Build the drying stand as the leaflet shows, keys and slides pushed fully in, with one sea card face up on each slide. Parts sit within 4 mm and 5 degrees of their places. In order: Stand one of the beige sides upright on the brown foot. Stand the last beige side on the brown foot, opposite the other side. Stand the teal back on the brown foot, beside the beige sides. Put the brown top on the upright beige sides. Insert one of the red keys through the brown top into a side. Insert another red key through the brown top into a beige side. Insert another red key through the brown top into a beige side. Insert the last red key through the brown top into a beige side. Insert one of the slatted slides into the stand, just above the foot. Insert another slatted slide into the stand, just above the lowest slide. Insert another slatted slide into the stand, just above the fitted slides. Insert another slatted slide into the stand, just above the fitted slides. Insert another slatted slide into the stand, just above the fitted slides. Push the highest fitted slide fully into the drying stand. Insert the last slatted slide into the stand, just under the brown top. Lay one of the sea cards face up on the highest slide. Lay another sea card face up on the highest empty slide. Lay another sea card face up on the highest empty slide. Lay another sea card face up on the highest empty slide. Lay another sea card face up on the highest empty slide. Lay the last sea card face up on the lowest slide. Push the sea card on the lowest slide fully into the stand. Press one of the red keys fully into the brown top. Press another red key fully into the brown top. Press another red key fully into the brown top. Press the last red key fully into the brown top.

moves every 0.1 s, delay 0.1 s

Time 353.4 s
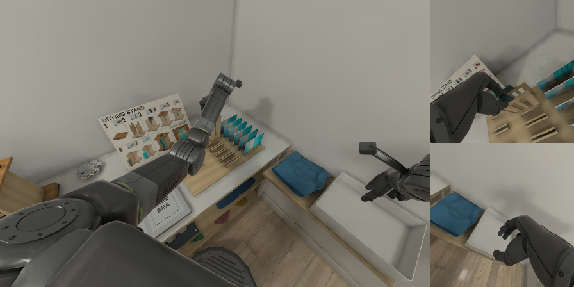C547 R614604298500600500583500555034t515522625i523571625m506571626r490540566l479539560e635544217 L495610407500600501560501420000t514462624i521448626m507447624r490459557l479460552e477594323 E523546

L504495482506507498500
L503498475510509497500r500498499l500499499
L497499469513511497500
L489499467514513496500e469543473
L481500468515513497500e460541471
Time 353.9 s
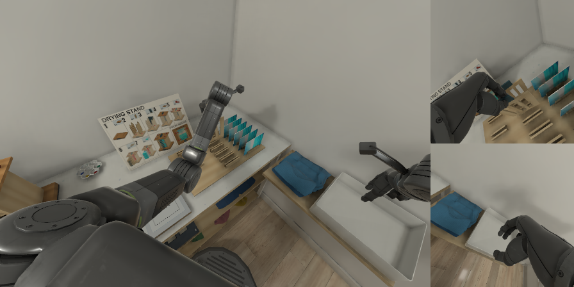C547 R614604298500600500583500555034t515522625i523571625m506571626r490540566l479539560e635544217 L496608395507598519545514412000t514462624i521448626m507447624r490457556l478458551e470612311 E523546

L475500470516512497500e457537468
L468500471516512497500
L463500473517511498500
L459499474517511499500
L456499475517510499500
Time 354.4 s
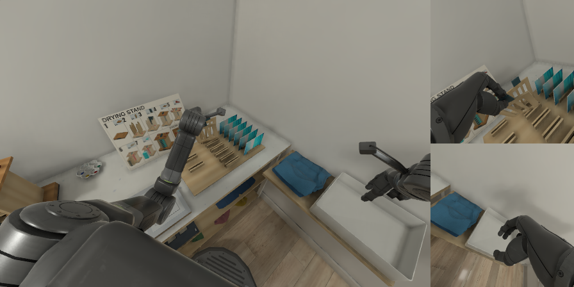C547 R614604298500600500583500555034t515522625i523571625m506571626r490540566l479539560e635544217 L481608381516588544528539412000t514462624i521448626m507447624r490457556l478458550e445629292 E523546

L451498476518509499500
L449498477519509500500
L447496477519508501500
L447495478519507502500
L446493477519506503500
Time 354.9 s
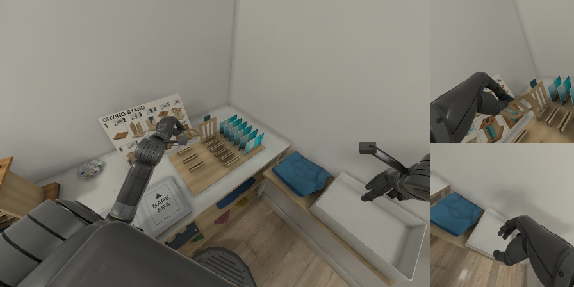C547 R614603298500600500583500555034t515522625i523571625m506571626r490540566l479539560e636544217 L458606371523572565516563424000t514461624i521448626m507447624r490457556l478458550e421631268 E523546

L447492477520504505500
L449490475520501506500
L452490474520499506500
L454490471519497506500
L457491470519495506500
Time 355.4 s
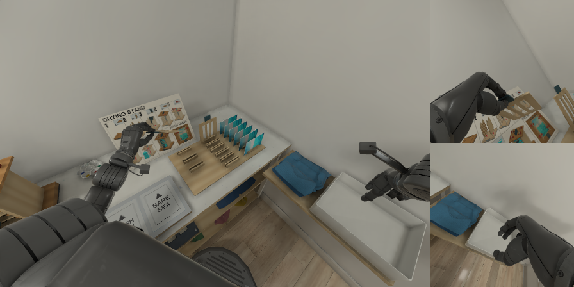C546 R614603298500600500583500555034t515522625i523571625m506571626r490540566l479539560e636544218 L432600359521548585505586450000t514461624i521448626m507446624r490457556l478458550e405620236 E523546

L459491468519493506500
L460493466518491505500
L460495464518490504500
L460497464518490503500
L460499466517491502500
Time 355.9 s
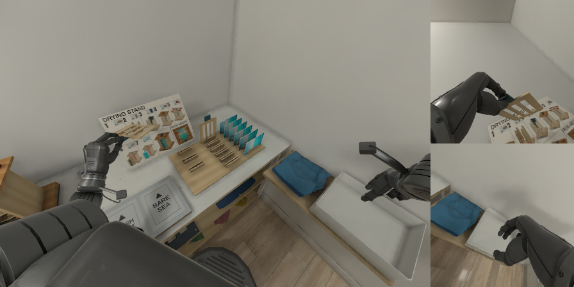C546 R614603298500600500583500555034t515522625i523571625m506571626r490540566l479539560e636544218 L410594341505520598501598480000t514461624i521448626m507446625r490457556l478458550e417618216 E523546

L463500469515492501500
L470501477512493500500e521509500
L479502485509495500500
L489502493
hold
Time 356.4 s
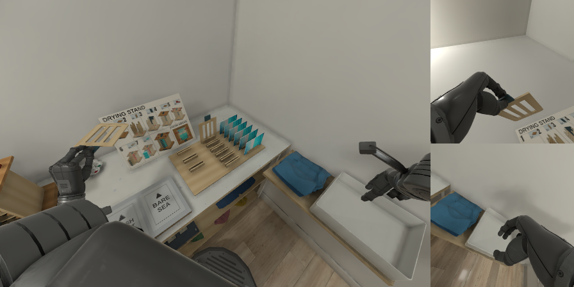C546 R614603298500600500583500555034t515522625i523571625m506571626r490540566l479539560e636544218 L395593328493498600499600502000t514461624i521448626m507446625r490457556l478458550e428621212 E523546

Lt505475489m498511495
hold
hold
hold
L501500502
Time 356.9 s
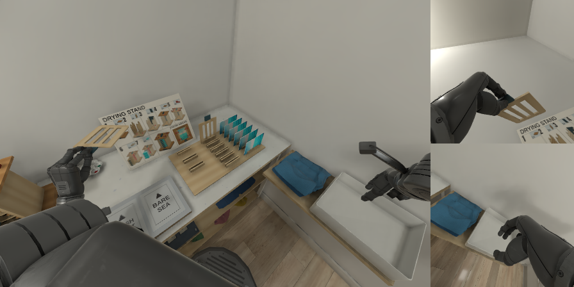C546 R614603298500600500583500555034t515522625i523571625m506571626r490540566l479539560e636544218 L394593327493498600500600502000t514461624i521448626m506446625r490457556l478458550e428621212 E523546

L501501504
hold
L501500502
hold
hold
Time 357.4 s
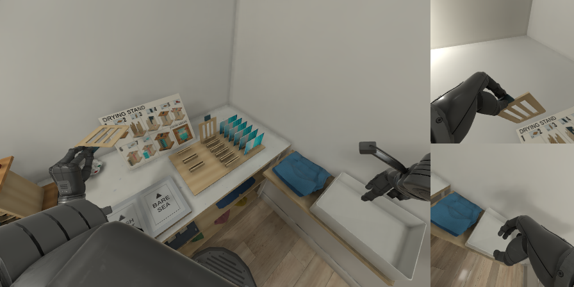C546 R614603298500600500583500555034t515522625i523571625m506571626r490540566l479539560e636544218 L395594328493498600500600502000t514461624i521448626m506446625r490457556l478458550e428622213 E523546

L500492501
L500484501
L500479500
L500481500501500500500
L500488500
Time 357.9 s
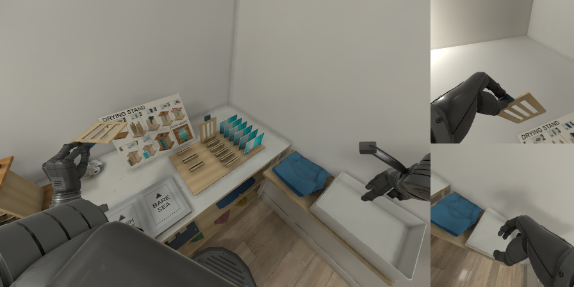C546 R614603298500600500583500555034t515522625i523571625m506571626r490540566l479539560e636544218 L394588328493498600500600502000t514461624i521447626m506446625r490457556l478458550e427621212 E523546

L500495501
hold
hold
B499501503
B497503513
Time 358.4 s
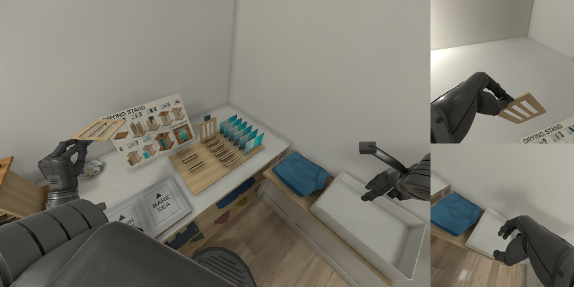C546 R614603298500600500583500555034t515522625i523571625m506571626r490540566l479539560e636544218 L394585328493497600500600503000t514461624i521447626m506446625r490457556l478458550e427620212 E523546

B494506528
B490509543
B486512555
B484514565
B483516572
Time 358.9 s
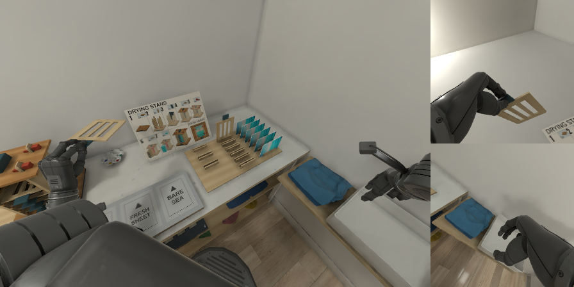C547 R614603298500600500583500555034t515522625i523571625m506571626r490540566l479539560e636544215 L394585327493497600500600503000t514461624i521447626m506446625r490457556l478458550e427620214 E523546

B482516576
B481516576
B482515573
B484514565
B486512556
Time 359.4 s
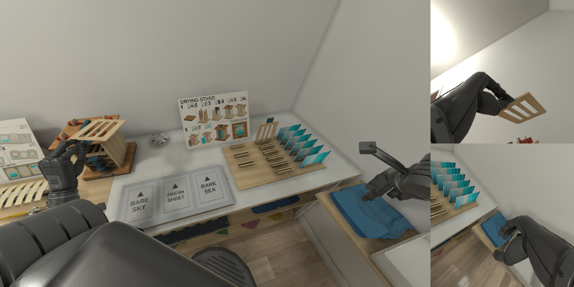C546 R614603298500600500583500555034t515522625i523571625m506571626r490540566l479539560e637544215 L395586328493497600500600503000t514461624i521447626m506446625r490457556l478458550e428620214 E523546

B489510545
B493507531
B497503515
hold
hold
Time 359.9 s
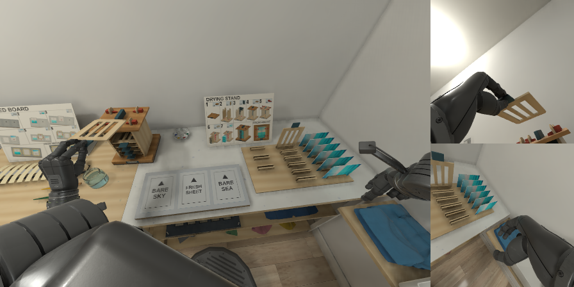C546 R614603298500600500583500555034t515522625i523571625m506571626r490540566l479539560e636544218 L395586328493497600500600503000t514461624i521447626m506446625r490457556l478458550e427620212 E523546

hold
hold
hold
hold
hold
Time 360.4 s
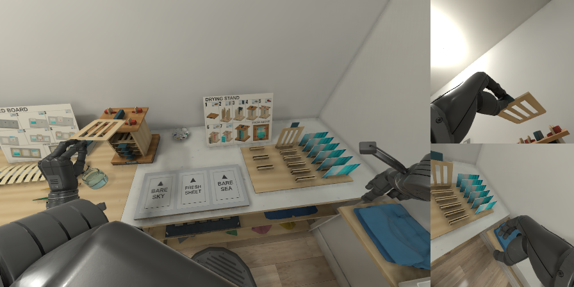C546 R614603298500600501583500555034t515522625i523571625m506571626r490540566l479539560e636544218 L394585328493497600500600503000t514461624i521447626m506446625r490457556l478458550e427620212 E523546

hold
hold
hold
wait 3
L499507498
L497516495500500499500
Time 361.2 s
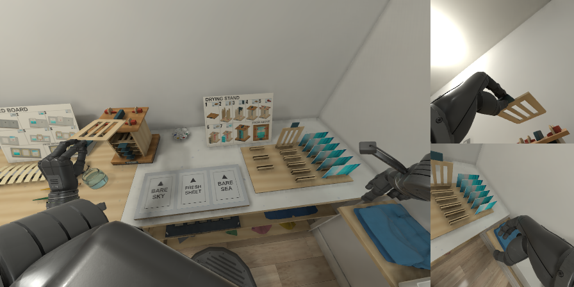C546 R614603298500600500583500555034t515522625i523571625m506571626r490540566l479539560e636544218 L394586327493497600500600503000t514461624i521447626m506446625r490457556l478458550e427620212 E523546

L494527490
L492534487500500498500
L489542488500501498500
L488545492500501498500
L489543498500501498500
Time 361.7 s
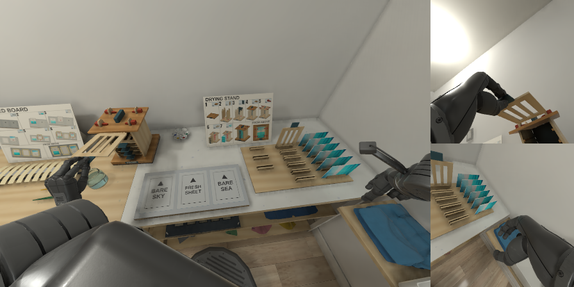C546 R614603298500600501583500555034t515522625i523571625m506571626r490540566l479539560e636544218 L390602322493497600502600503000t514461624i521447626m506446625r490457556l478458550e430620210 E523546

L492535503
L495524507
L496514509499500499500
L497507512
L498502515
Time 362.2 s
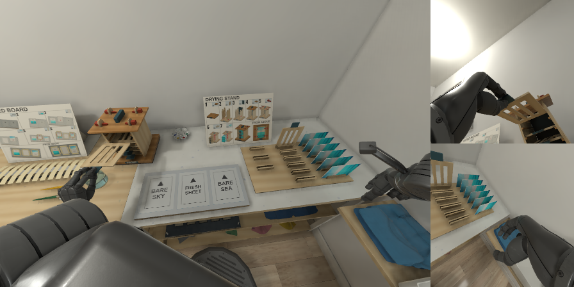C546 R614603298500600500583500555034t515522625i523571625m506571626r490540566l479539560e636544218 L387616323494497600505600503000t514461624i521447626m506446625r490457556l478458550e429623215 E523546

L500500511
L500500505t505476490m499512493
hold
hold
Lm500510495
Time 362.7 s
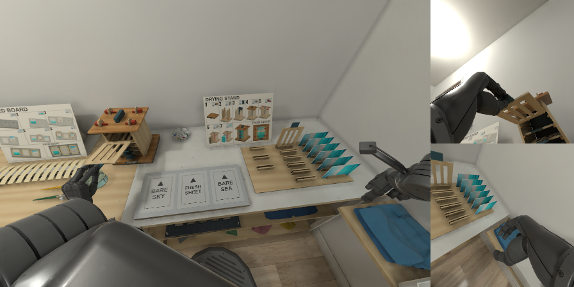C546 R614603298500600500583500555034t515522625i523571625m506571626r490540566l479539560e636544218 L387617327494498600505600503000t514461624i521447626m505446625r490457556l478458550e428624218 E523546

hold
Li499514495l501502502
hold
hold
Ll501501502
